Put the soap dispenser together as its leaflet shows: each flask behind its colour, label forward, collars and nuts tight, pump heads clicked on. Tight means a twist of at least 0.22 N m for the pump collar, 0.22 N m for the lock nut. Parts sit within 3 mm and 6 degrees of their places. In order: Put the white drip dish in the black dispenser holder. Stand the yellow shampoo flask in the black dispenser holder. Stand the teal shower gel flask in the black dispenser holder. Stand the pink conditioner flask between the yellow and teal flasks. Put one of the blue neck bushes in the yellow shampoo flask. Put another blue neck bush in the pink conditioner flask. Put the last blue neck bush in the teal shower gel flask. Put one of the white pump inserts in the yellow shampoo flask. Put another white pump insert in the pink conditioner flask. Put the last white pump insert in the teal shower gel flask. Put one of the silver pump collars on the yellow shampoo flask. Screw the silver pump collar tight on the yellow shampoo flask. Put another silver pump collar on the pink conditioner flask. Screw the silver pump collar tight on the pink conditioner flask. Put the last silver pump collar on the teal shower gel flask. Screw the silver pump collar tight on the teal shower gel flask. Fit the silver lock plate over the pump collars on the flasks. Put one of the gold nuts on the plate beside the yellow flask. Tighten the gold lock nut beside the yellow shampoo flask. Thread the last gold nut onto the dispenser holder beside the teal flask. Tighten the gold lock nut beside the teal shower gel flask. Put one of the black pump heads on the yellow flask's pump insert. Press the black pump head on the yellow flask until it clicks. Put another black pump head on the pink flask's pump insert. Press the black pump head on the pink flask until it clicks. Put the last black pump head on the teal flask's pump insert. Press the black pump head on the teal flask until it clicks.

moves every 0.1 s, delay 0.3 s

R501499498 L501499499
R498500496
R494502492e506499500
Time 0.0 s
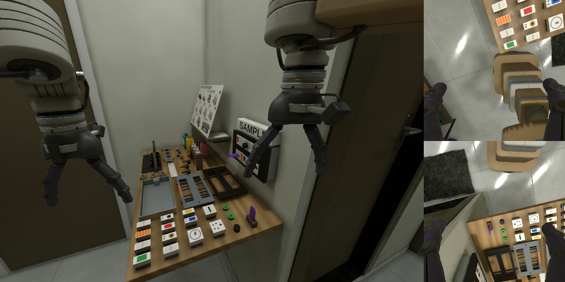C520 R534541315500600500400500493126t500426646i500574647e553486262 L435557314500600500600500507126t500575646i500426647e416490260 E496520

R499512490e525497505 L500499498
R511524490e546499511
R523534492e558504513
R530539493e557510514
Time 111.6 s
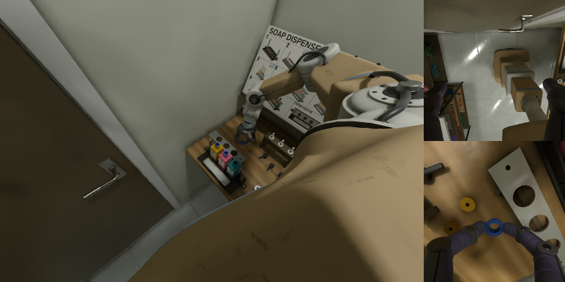C555 R539664360500600501402500481019t500482645i500518646e573554344 L394544266500600500577500564126t500575646i500426647e412476210 E460555

R484469455499469499500
R483471455499469499500
R482477456499473499500
R483484460499479499500
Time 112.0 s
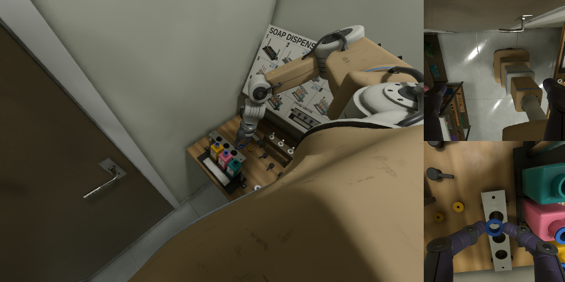C555 R533651345499600501417500445019t500482645i500518646e576547344 L394543266500600500577500564126t500575646i500426647e413476211 E460555

R487495471499489500500
R491502482e482503503
R496503491
hold
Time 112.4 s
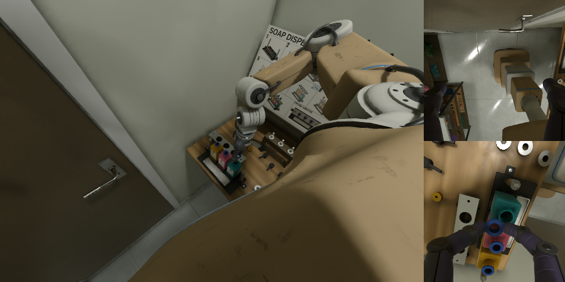C555 R526643327499600500442500419019t500482645i500518646e567546347 L394543266500600500577500564126t500575646i500426647e413476211 E460555

hold
hold
hold
R500501499
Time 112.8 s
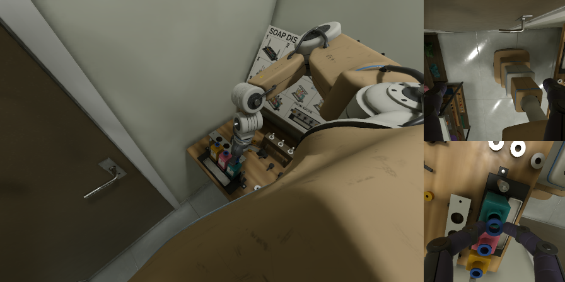C555 R525644325499600500442499418019t500482645i500518646e565547347 L394544266500600500577500564126t500575646i500426647e412476211 E460555

R500503499501500500500
R500504498
R500504498
R500504498
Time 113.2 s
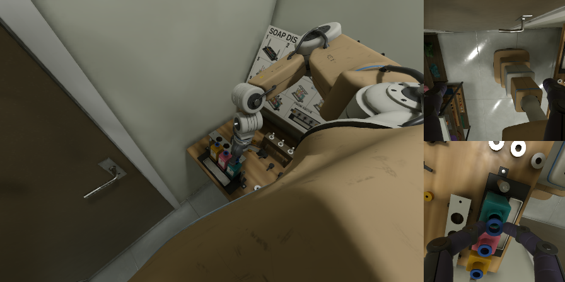C555 R525645325499600500442499418019t500482645i500518646e565547347 L394544266500600500577500564126t500575646i500426647e412476211 E460555

R500504499
R500504499
R500504498
R500504498
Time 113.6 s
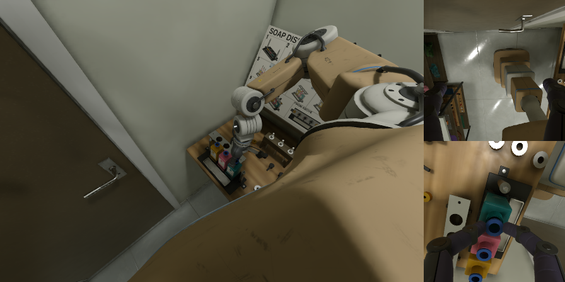C555 R525648325499600500442500418019t500482645i500518646e564549347 L394544266500600500577500564126t500575646i500426647e412476211 E460555

R500503499
R500498499
R501498499
hold
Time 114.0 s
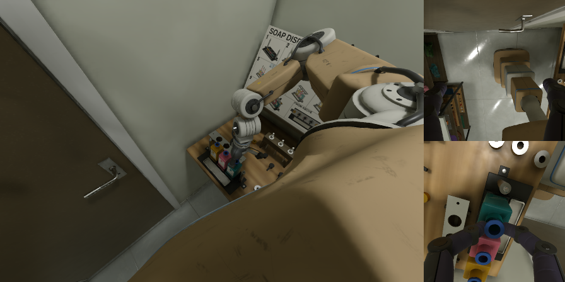C555 R524649325499600500442500418015t500484645i500515645e564550347 L394544266500600500577500564126t500575646i500426647e413476211 E460555

hold
hold
hold
R501497499
